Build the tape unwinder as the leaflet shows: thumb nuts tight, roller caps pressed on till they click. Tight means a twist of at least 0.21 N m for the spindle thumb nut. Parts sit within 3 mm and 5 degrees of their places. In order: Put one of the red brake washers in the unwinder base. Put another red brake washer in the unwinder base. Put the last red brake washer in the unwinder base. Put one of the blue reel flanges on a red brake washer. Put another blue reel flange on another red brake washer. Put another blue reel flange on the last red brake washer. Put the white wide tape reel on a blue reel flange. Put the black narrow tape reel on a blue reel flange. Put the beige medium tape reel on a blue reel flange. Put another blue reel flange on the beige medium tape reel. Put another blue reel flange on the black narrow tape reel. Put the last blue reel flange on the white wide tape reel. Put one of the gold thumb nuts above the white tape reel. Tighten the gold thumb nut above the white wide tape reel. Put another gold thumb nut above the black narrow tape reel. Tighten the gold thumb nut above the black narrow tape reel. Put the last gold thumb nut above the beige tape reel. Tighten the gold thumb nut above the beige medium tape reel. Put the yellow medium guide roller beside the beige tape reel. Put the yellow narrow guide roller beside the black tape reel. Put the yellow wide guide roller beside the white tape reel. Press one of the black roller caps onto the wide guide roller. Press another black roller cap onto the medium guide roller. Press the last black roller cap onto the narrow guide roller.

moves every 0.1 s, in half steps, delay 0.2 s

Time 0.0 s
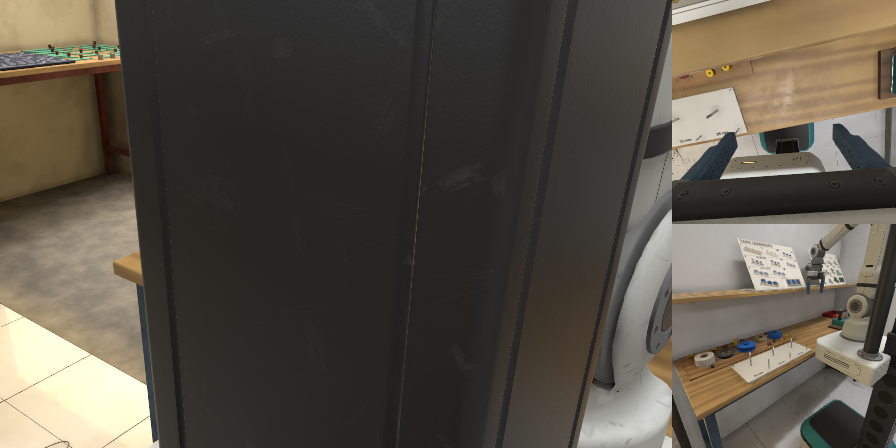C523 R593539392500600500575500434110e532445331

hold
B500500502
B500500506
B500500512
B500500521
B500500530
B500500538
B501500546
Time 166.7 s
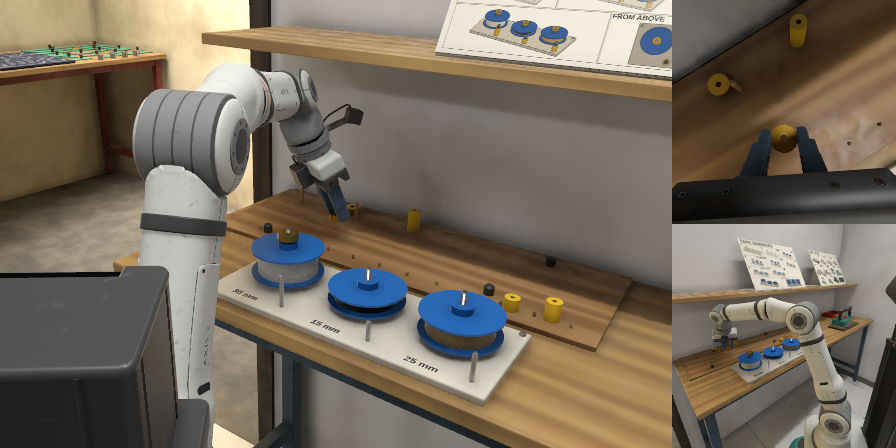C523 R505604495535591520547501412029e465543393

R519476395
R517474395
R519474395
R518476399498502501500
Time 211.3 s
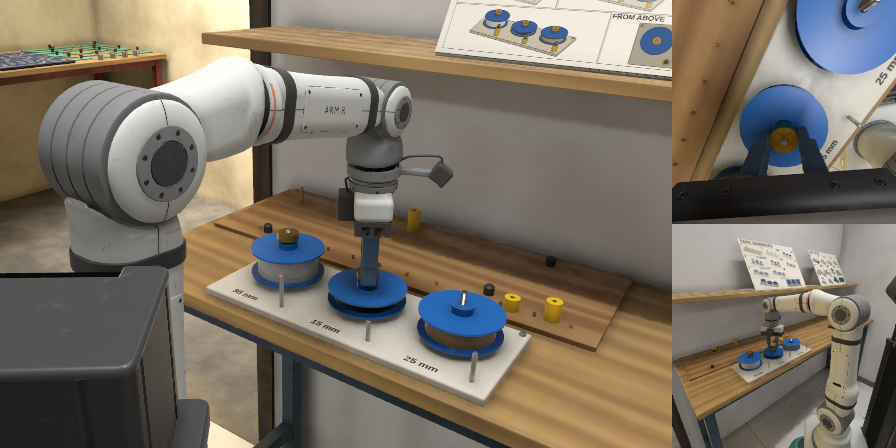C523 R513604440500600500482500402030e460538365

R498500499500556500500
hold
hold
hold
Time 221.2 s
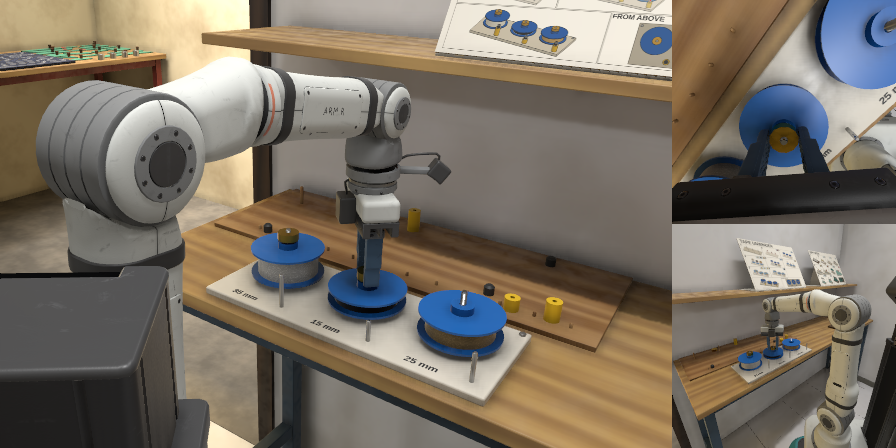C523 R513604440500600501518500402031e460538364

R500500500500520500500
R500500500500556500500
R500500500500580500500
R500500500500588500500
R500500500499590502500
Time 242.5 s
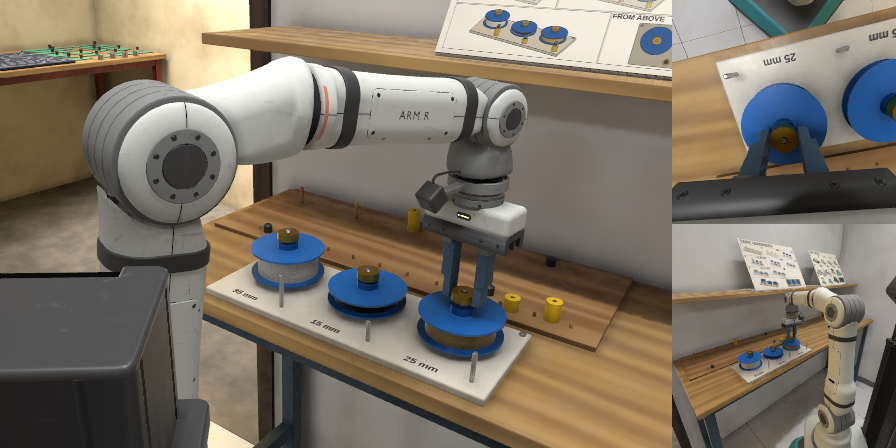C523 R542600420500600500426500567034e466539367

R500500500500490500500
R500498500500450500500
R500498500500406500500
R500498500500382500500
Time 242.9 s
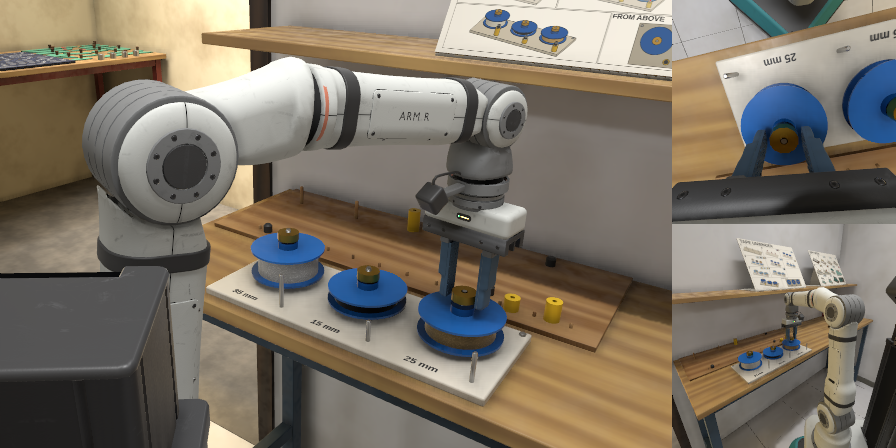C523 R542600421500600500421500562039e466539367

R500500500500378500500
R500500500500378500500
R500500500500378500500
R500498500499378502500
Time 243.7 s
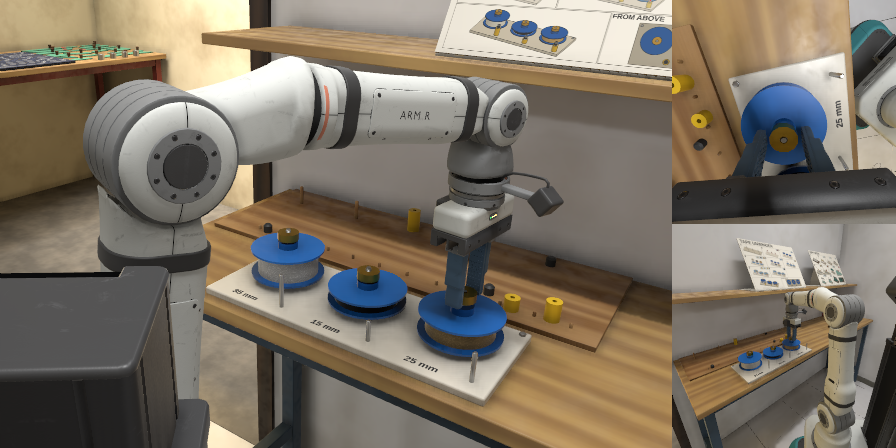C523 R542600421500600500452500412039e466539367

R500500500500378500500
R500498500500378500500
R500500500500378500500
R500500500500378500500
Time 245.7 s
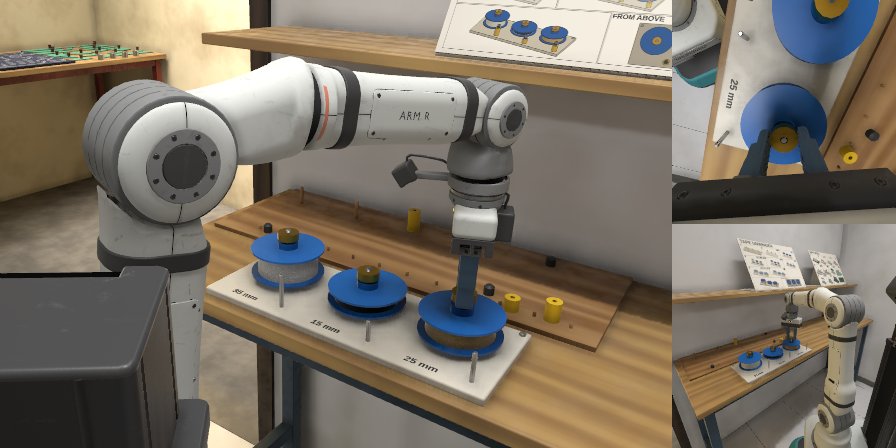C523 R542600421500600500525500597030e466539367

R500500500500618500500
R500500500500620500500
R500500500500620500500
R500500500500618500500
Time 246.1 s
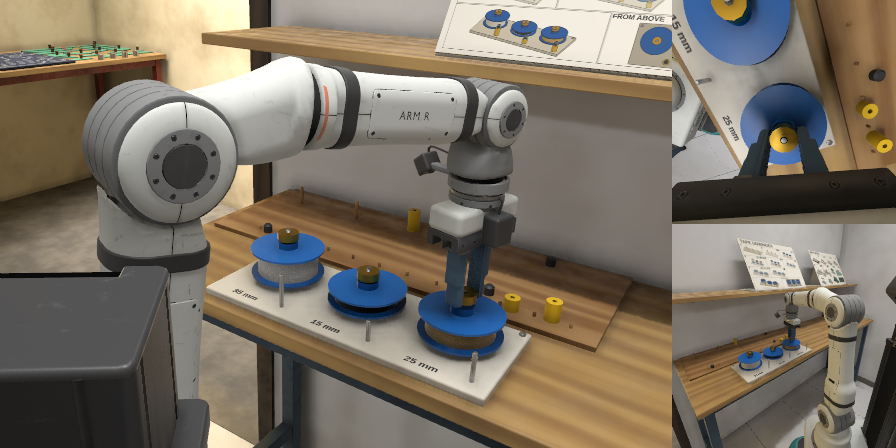C523 R542600421500600500588500547030e466539367

R500500500500618500500
R500500500500620500500
R500500500500620500500
R500500500500620500500
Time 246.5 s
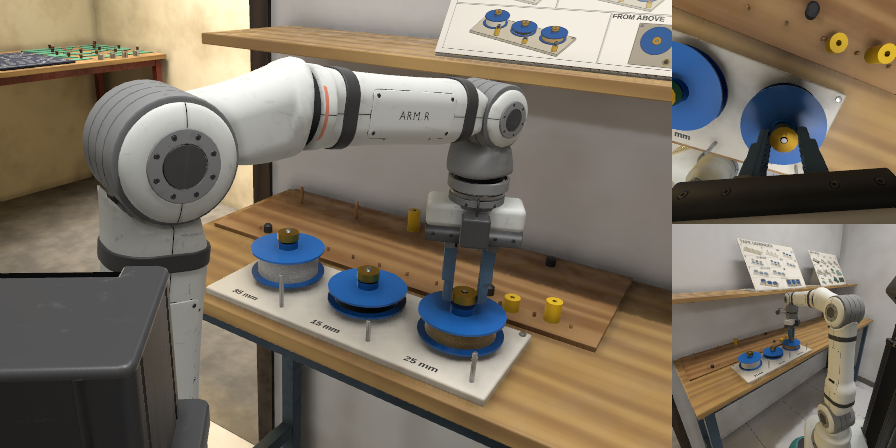C523 R542600421500600500593500463030e466539367

R500500500500620500500
R500500500500620500500
R500500500500620500500
R500500500500620500500
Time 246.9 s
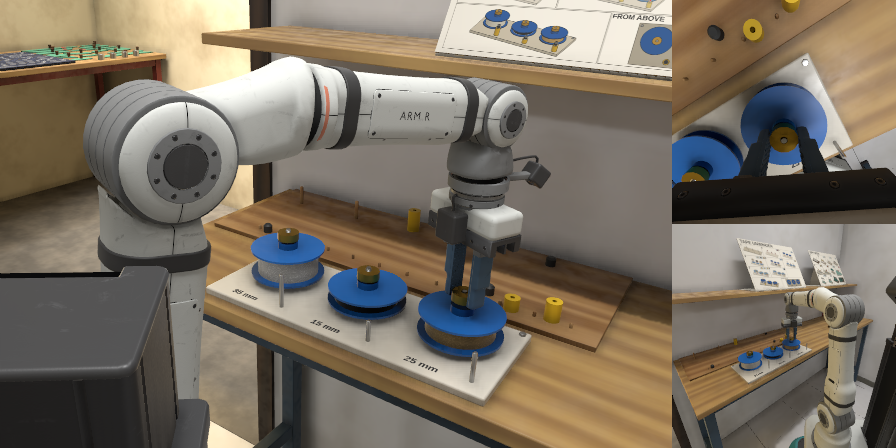C523 R542600421500600500531500405030e466539367

R500500500500620500500
R500500500500618500500
R500500500500618500500
R500500500500620500500
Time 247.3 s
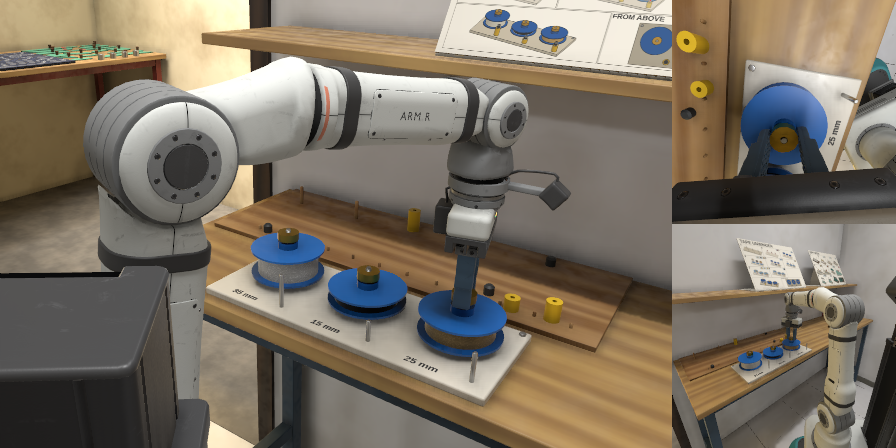C523 R542600421500600500447500415030e466539367

R500500500500620500500
R500500500500620500500
R500500500500620500500
R500500500500620500500
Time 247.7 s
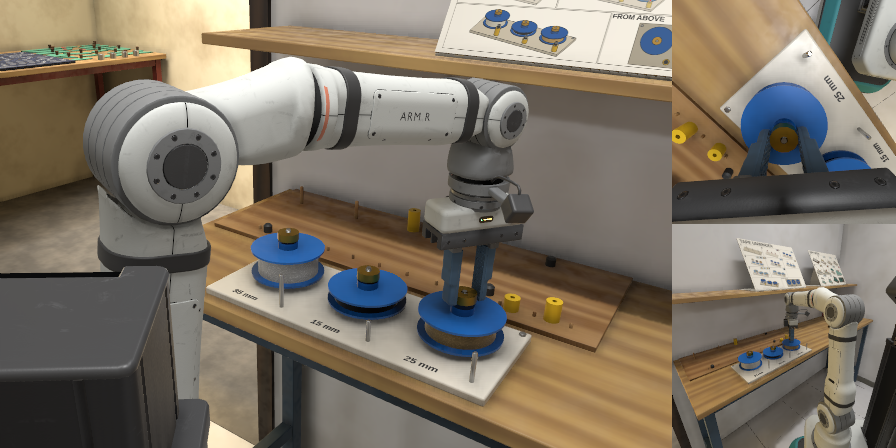C523 R542600421500600500401500486030e466539367

R500500500500612500500
R500500500500570500500
R500500500500526500500
hold
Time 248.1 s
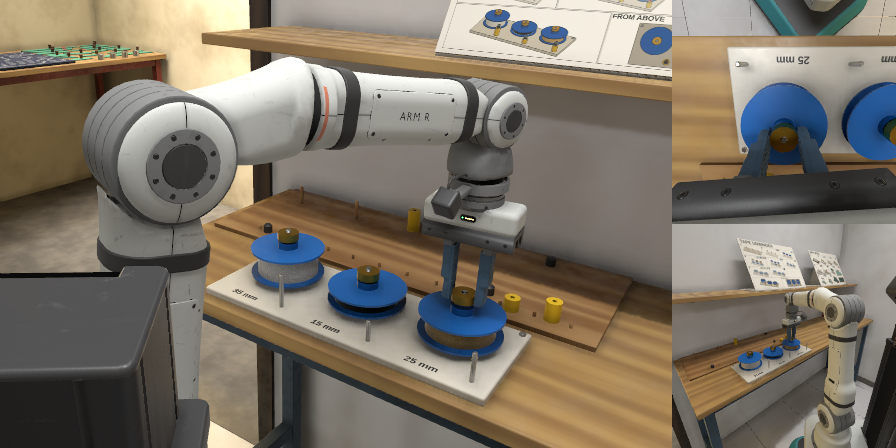C523 R542600421500600500422500563030e466539367

hold
R500500500500500500510
R500500500500500500509
hold
hold
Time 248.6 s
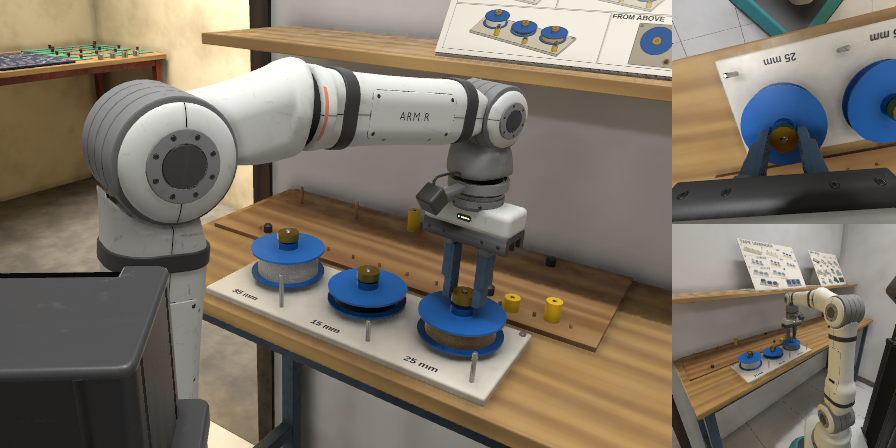C523 R542600421500600500425500566031e466539367

R500500500500492500500
R500498500500450500500
R500498500500406500500
R500500500500384500500
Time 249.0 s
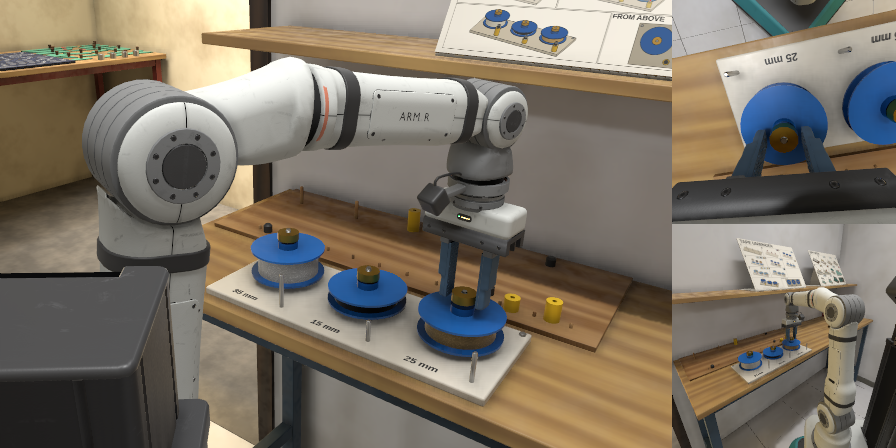C523 R542600421500600500416500555039e466539367

R500500500500378500500
R500500500500378500500
R500500500500378500500
R500500500500378500500
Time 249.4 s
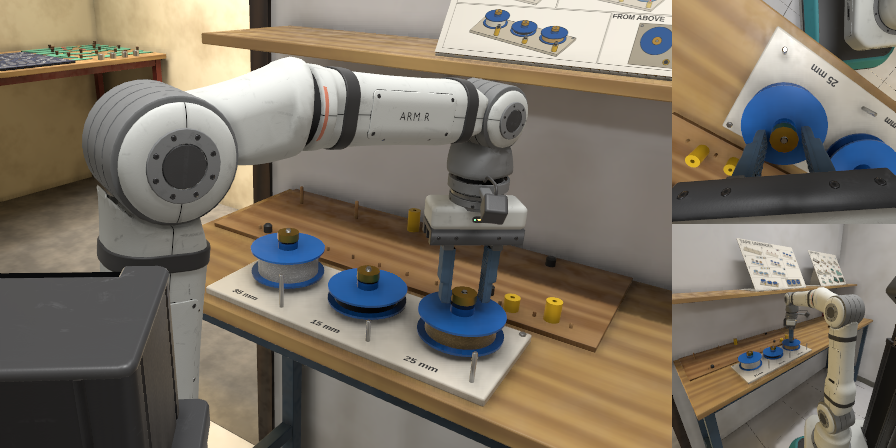C523 R542600421500600500404500471039e466539367

R500500500500378500500
R500500500500378500500
R500500500500378500500
R500500500500378500500
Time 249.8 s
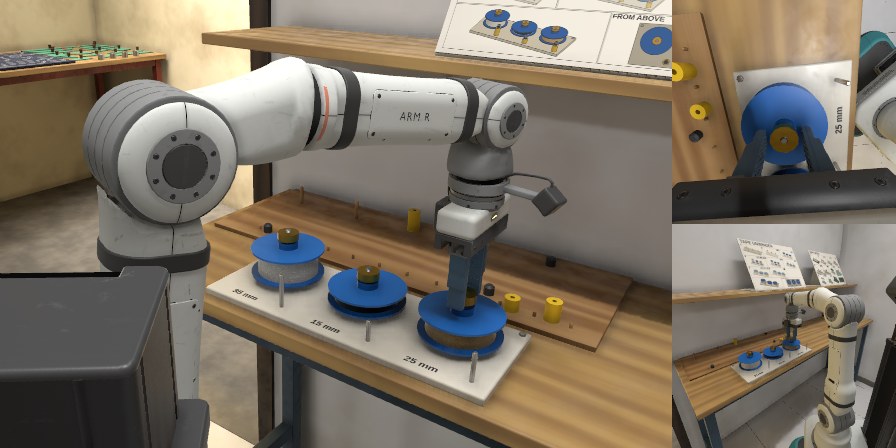C523 R542600421500600501462501407039e466539367

R500500500500378500500
R500500500500378500500
R500498500500376500500
R500498500500376500500
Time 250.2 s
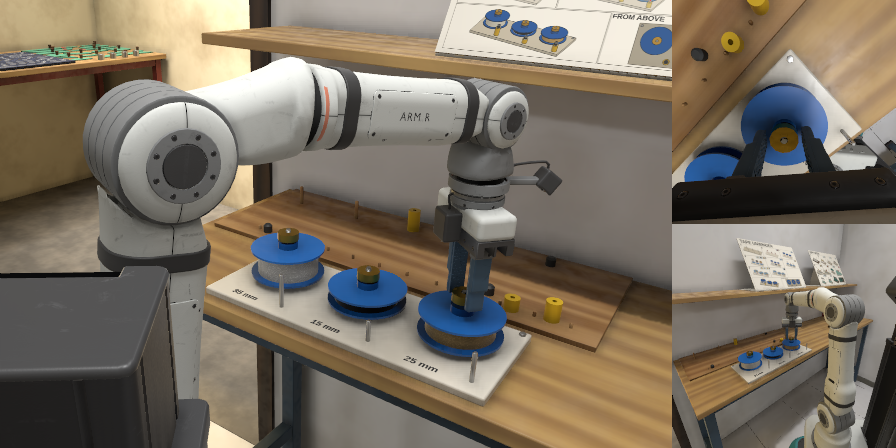C523 R542600421500600501548501412039e466539367

R500500500500378500500
R500500500501378498500
R500500500501378498500
R498500499500378500500
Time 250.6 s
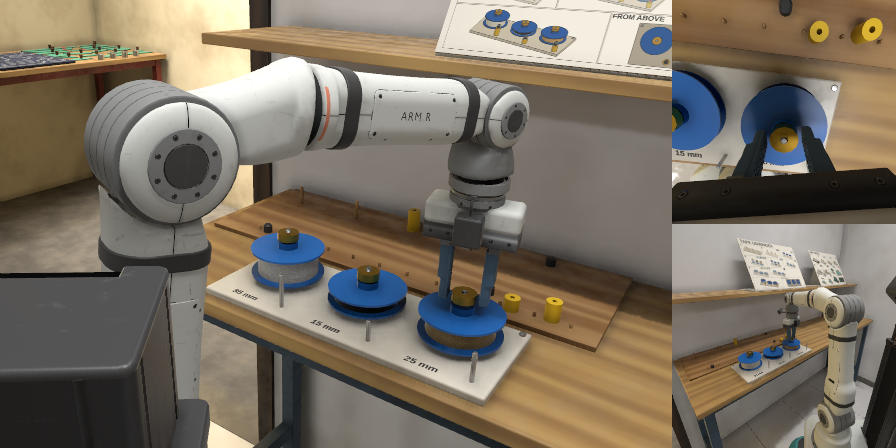C523 R542600421500600501599500483039e466539367

R500500500498378499500
R500500500500378500500
R500500500500380500500
R500500500500392500500
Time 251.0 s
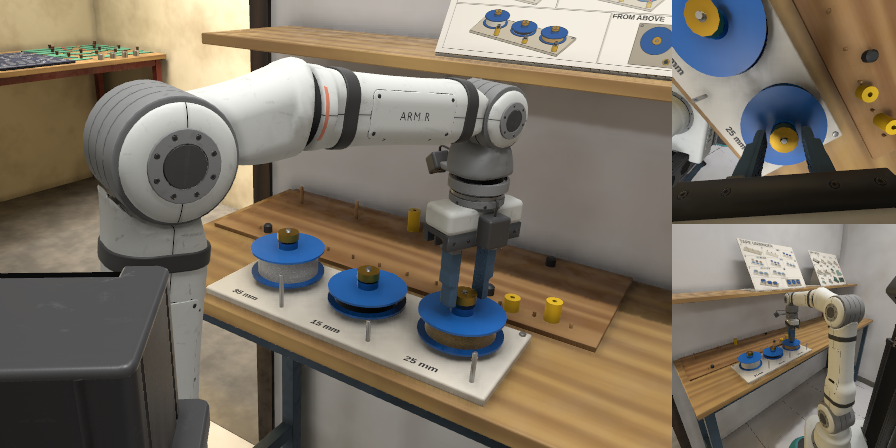C523 R542600421500600500575500566039e466539367

R500498500500410500480
R500498500500446500500
R500500500
hold
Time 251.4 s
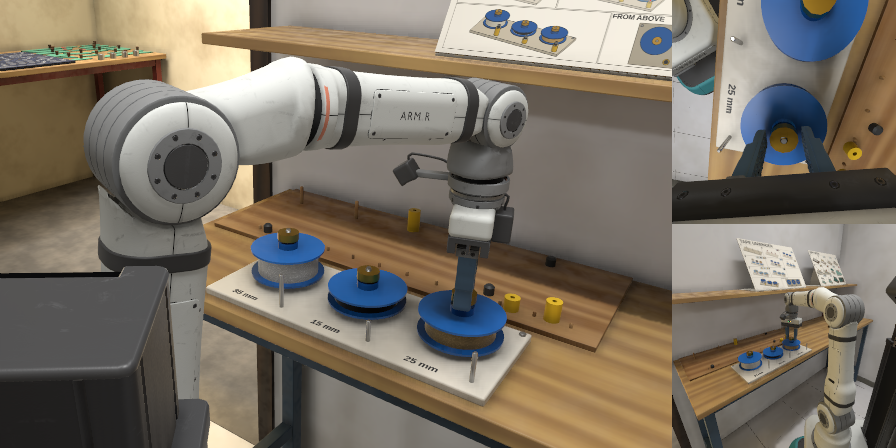C523 R542600421500600500521500598036e466539368

hold
hold
R500500500500508500500
R500500500500548500500
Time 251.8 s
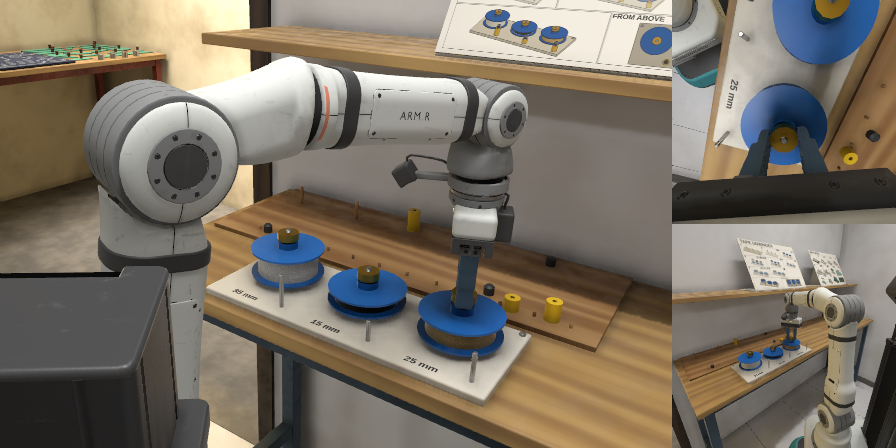C523 R542600421500600500520500598030e466539367

R500500500500592500500
R500500500500614500500
R500500500500618500500
R500500500500620500500
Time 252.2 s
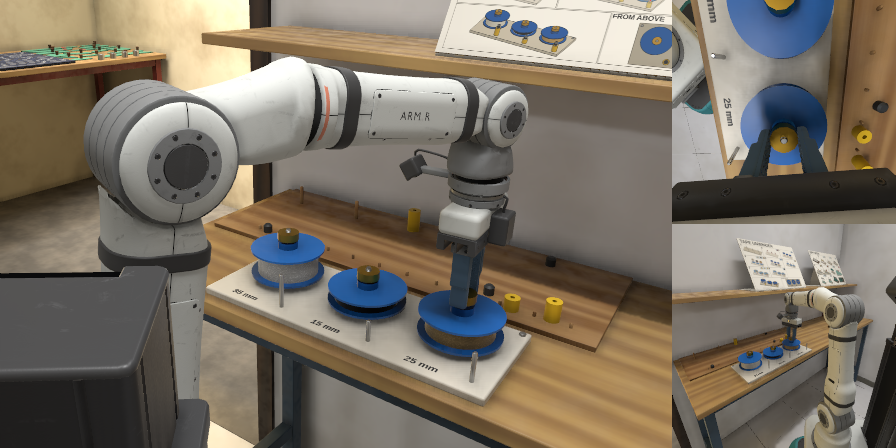C523 R542600421500600500568500573030e466539367

R500500500500620500500
R500500500500620500500
R500500500500620500500
R500500500500620500500
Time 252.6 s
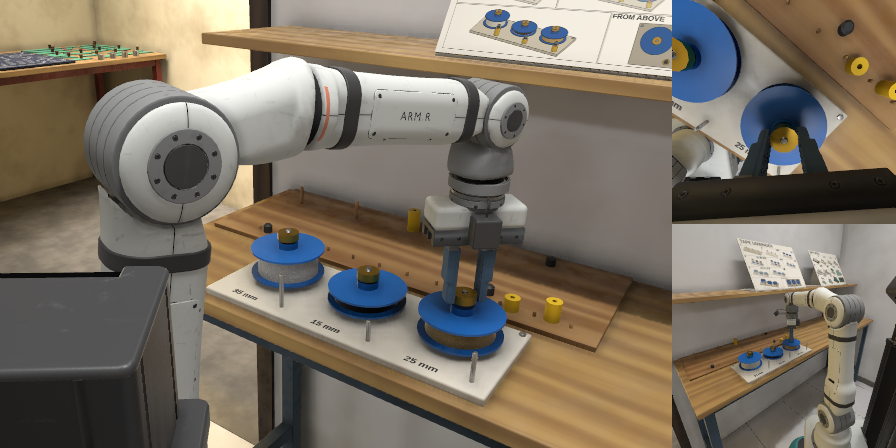C523 R542600421500600500600500494030e466539367

R500500500500620500500
R500500500500620500500
R498500499500618500500
R498500499500618500500
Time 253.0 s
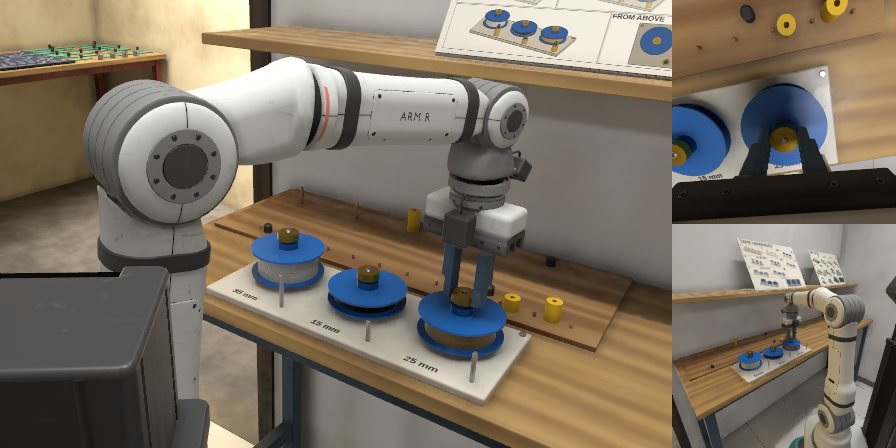C523 R542600421500600501559500420030e466539367

R500500500500620500500
R500500500500620500500
R500500500500620500500
R500500500500620500500
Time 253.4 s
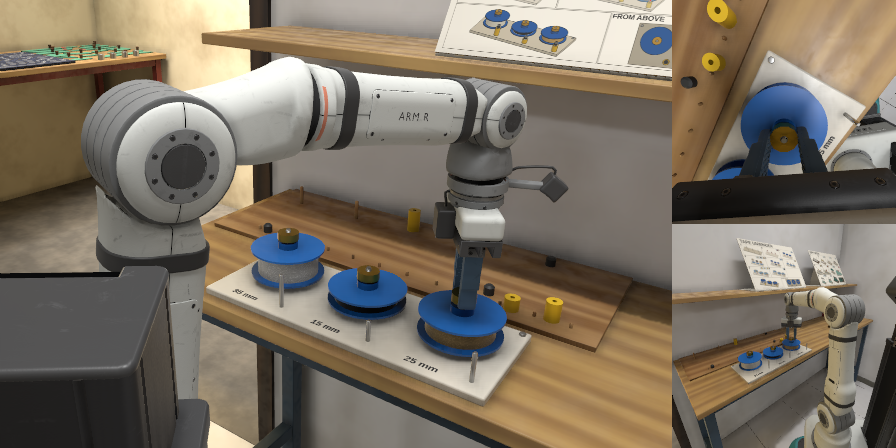C523 R542600421501600500477500403029e466539367

R500500500500620500500
R500500500500620500500
R500500500500620500500
R500500500500618500500
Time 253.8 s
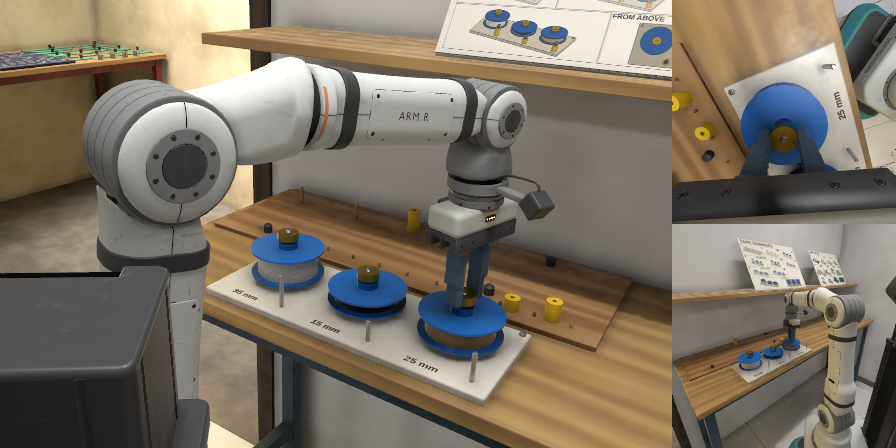C523 R542600421501600500411501455029e466539367

R500500500500618500500
R500500500500620500500
R500500500500612500500
R498500499500572500500
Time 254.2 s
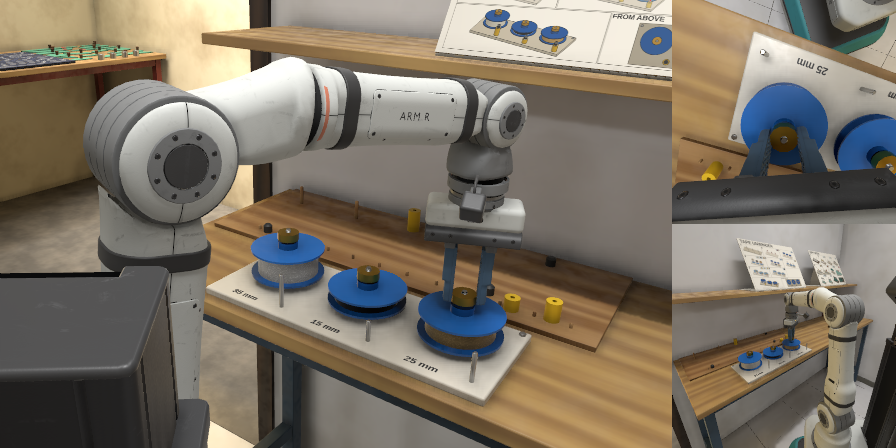C523 R542600421500600500408500540029e466539368

hold
hold
hold
R498500499500500500510
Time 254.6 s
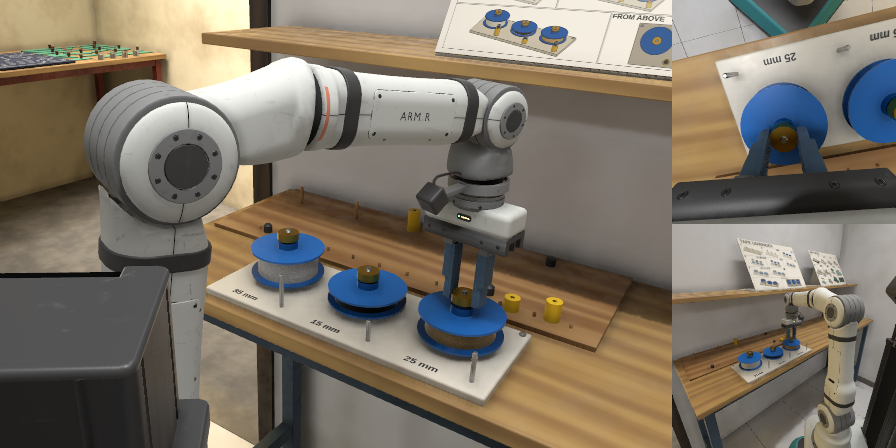C523 R542600421500600500425500566029e466539367

hold
hold
R500500500
R500500500500472500500
R500500500500426500500
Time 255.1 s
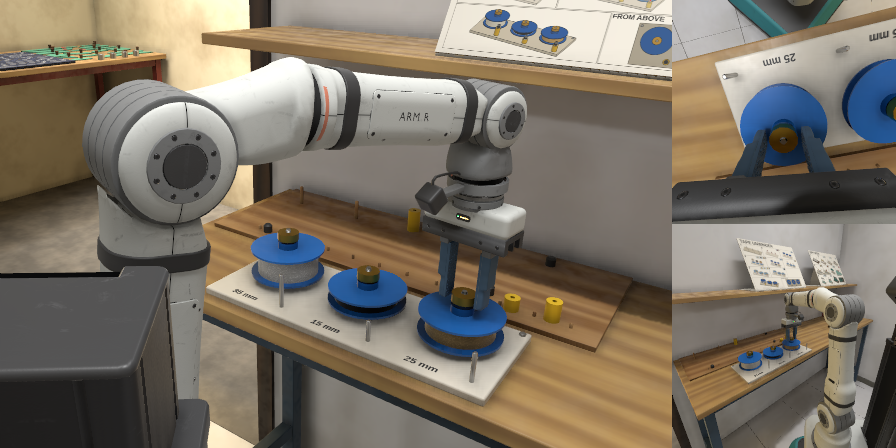C523 R542600421500600500425500566039e466539367

R500500500500392500500
R500500500500380500500
R500500500500378500500
R500500500500376500500
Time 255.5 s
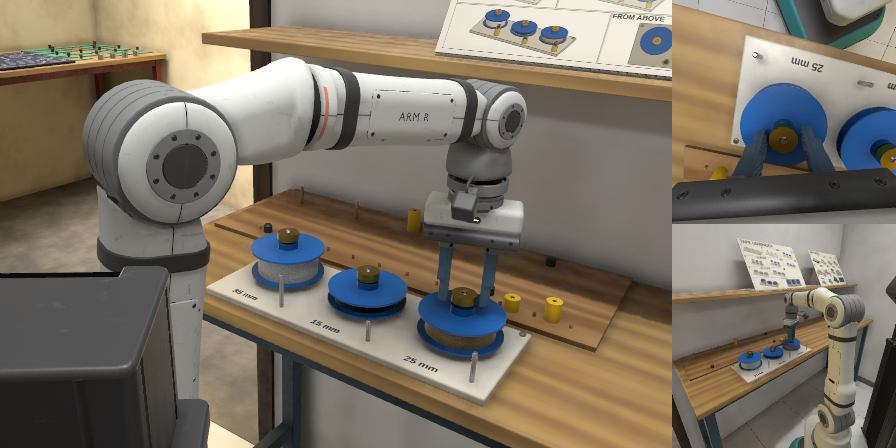C523 R542601421501600500400501505039e466539367

R500500500500376500500
R500498500499378502500
R500498500499378502500
R502500501500378500500
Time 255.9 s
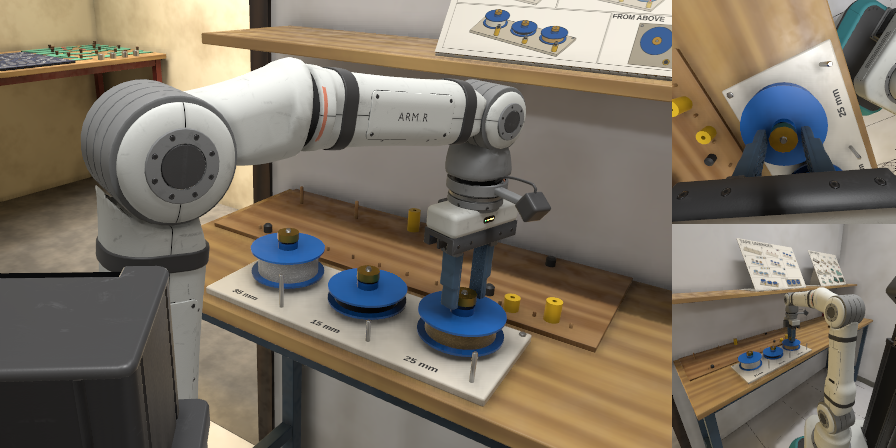C523 R542600421500600500434500425039e466539367

R500500500500378500500
R500500500500378500500
R500500500500378500500
R501500498500378500500
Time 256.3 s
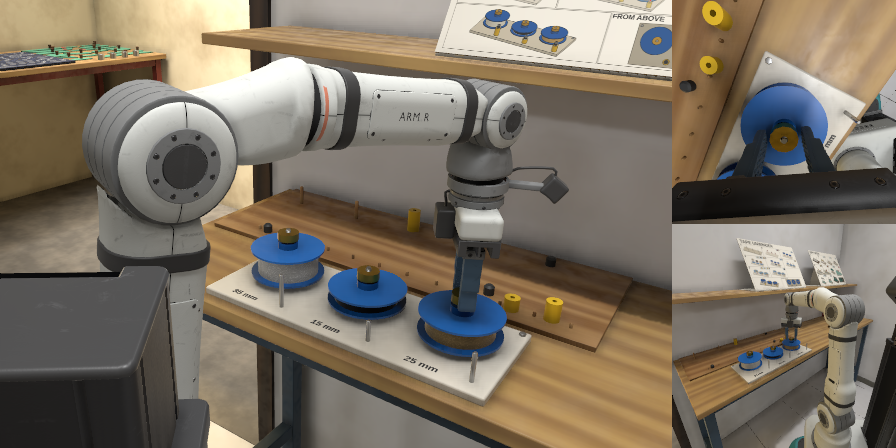C523 R542600421500600500517500401039e466539367

R500500500500378500500
R500500500500378500500
R500500500500378500500
R500500500500378500500
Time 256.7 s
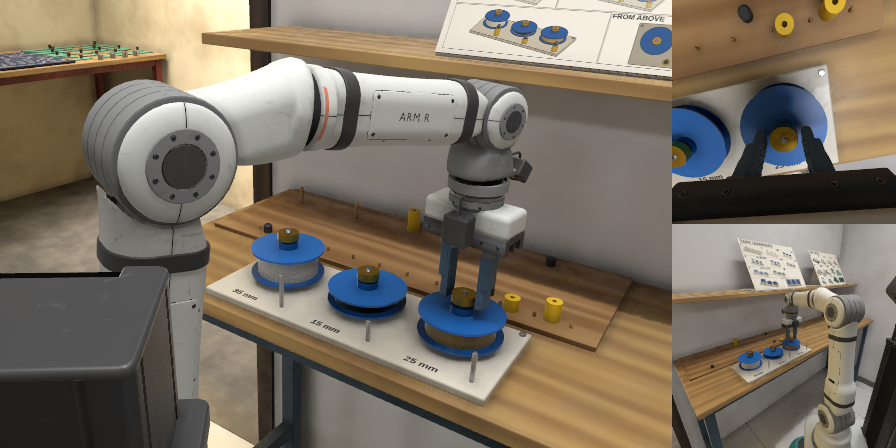C523 R542600421500600500587500452039e466539367

R500500500500378500500
R500500500500378500500
R500498500500378500500
R500498500500378500500
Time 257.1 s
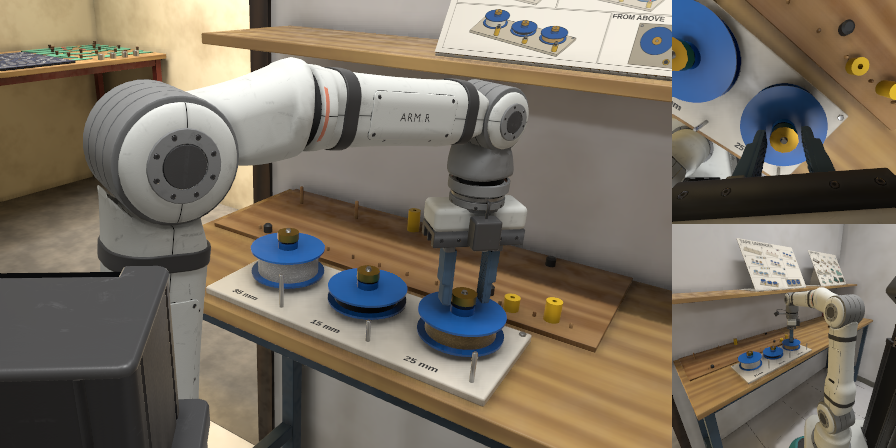C523 R542601421500600500593500538039e466539367

R500500500501384498500
R500500500501398498500
R500500500500428500480
R500500500500466500500
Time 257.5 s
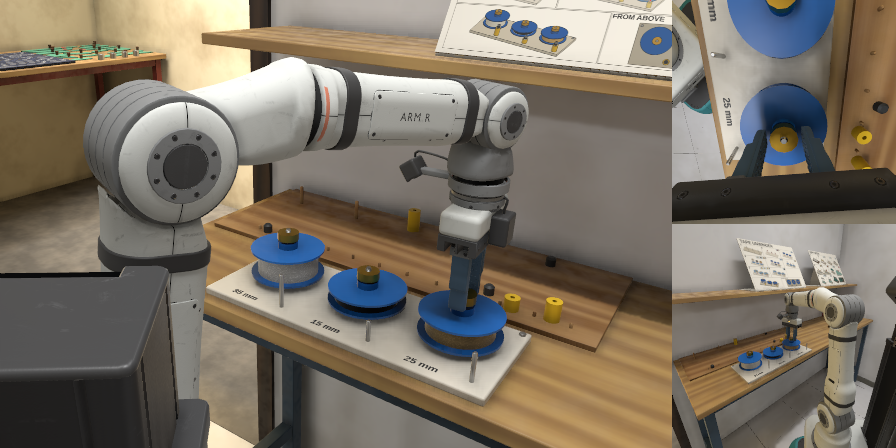C523 R542600421500600500535500594039e466539367

hold
hold
R500500500500500500500
hold
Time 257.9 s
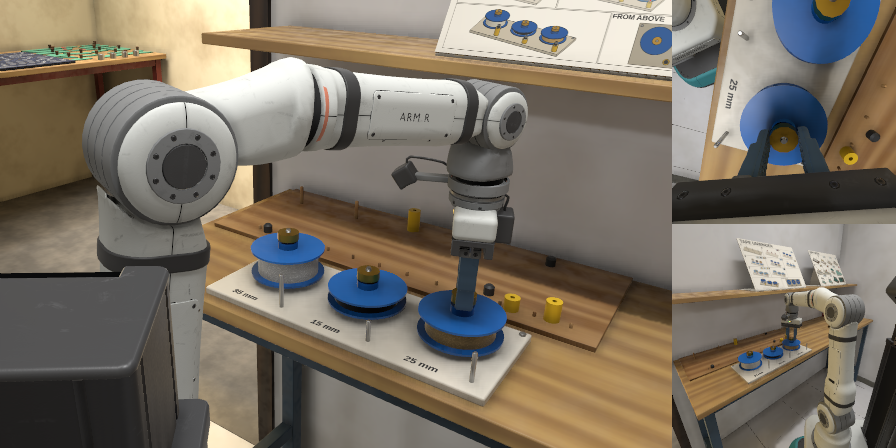C523 R542601421500600500520500598031e466539367

R500500500500526500500
R500500500500572500500
R500500500500606500500
R500500500500618500500
R500500500500620500500
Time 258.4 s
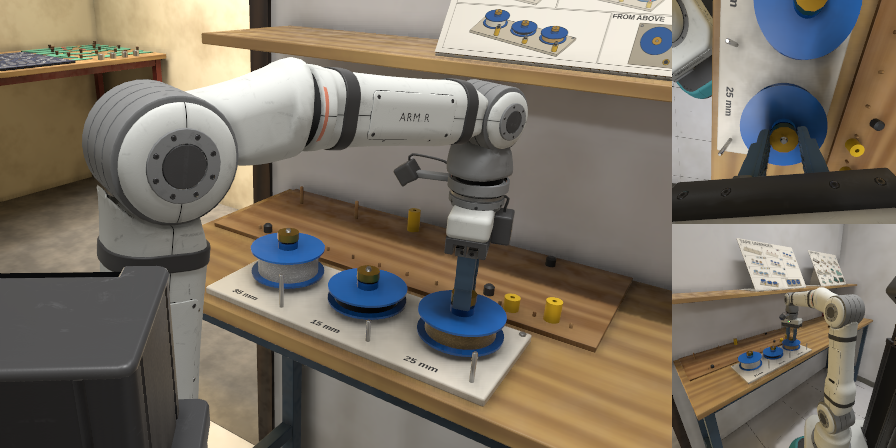C523 R542601421500600500551500586031e466539367

R500500500500620500500
R500500500500620500500
R500500500500620500500
R500500500500620500500
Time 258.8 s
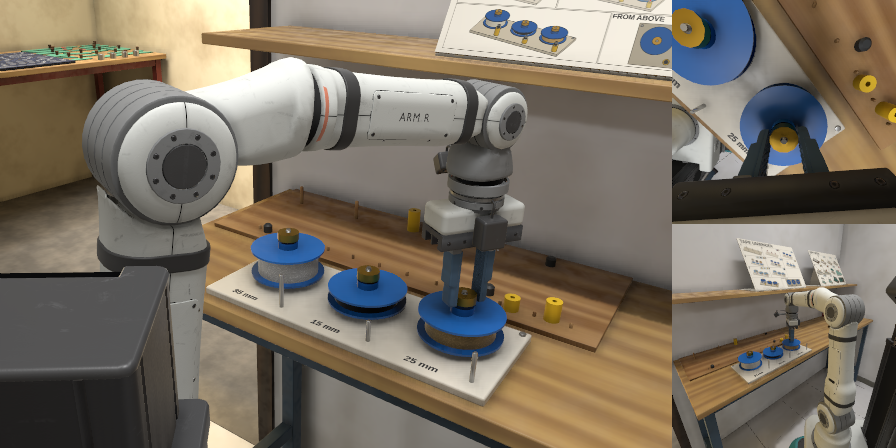C523 R542601421500600500599500516031e466539367

R500500500500618500500
R500500500500618500500
R500500500500620500500
R500500500500620500500
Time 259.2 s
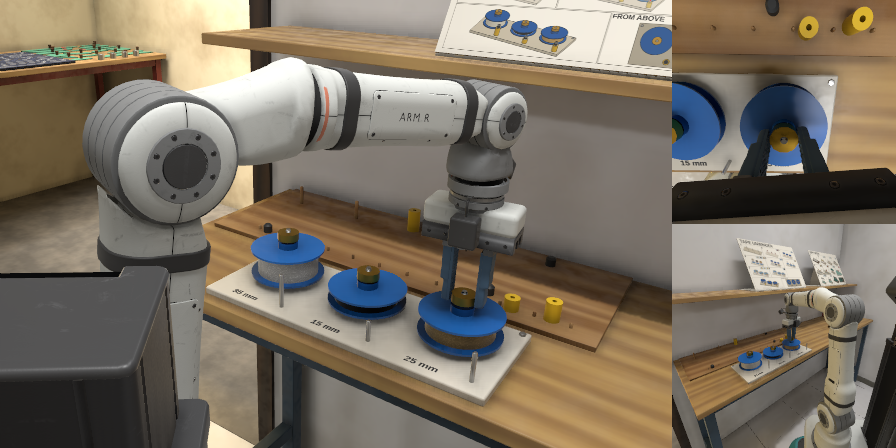C523 R542601421500600500576500435031e466539367

R500500500500620500500
R500500500500620500500
R500500500500620500500
R500500500500620500500
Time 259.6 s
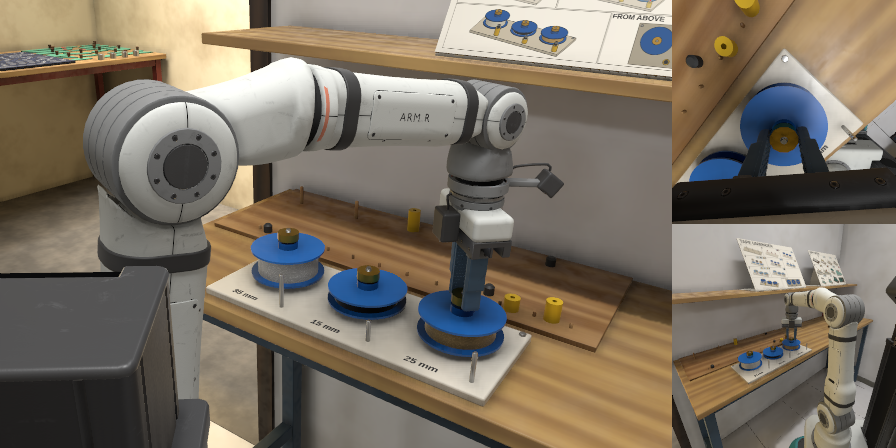C523 R542601421500600500498500400031e466539367

R500500500500620500500
R500500500500618500500
R500500500500618500500
R500500500500620500500
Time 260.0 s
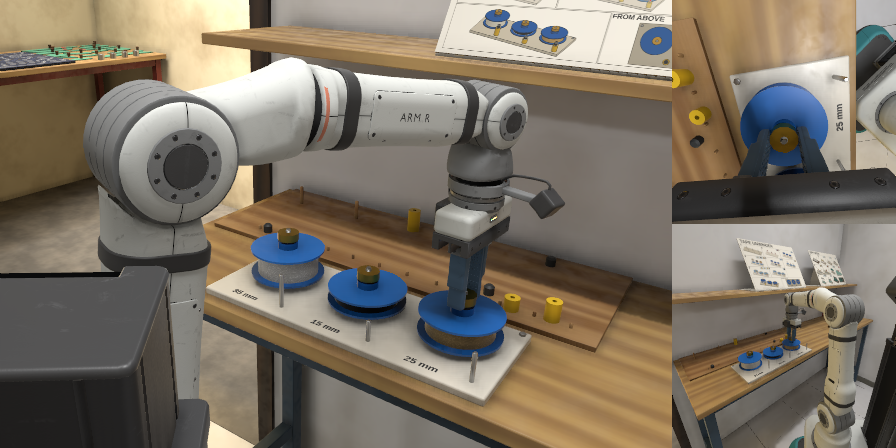C523 R542601421500600500422500437031e466539367

R500500500500620500500
R500500500500620500500
R500500500500620500500
R500500500500594500500
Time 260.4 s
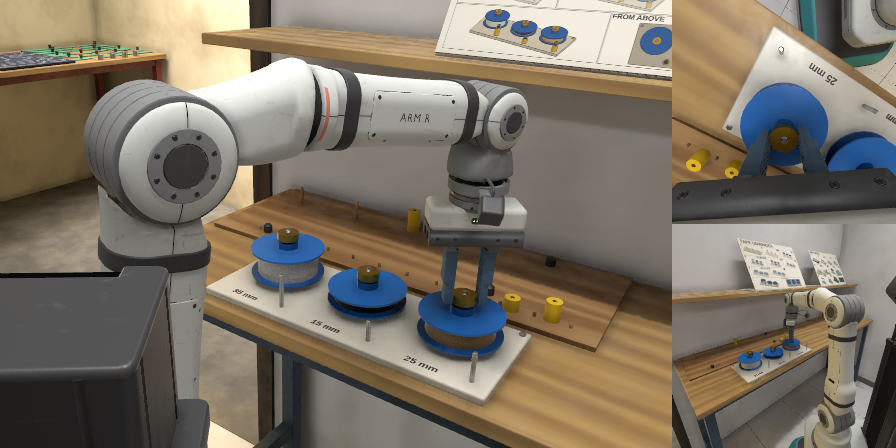C523 R542601421500600500402500519031e466539367

R500500500500546500500
R500500500500512500500
hold
hold
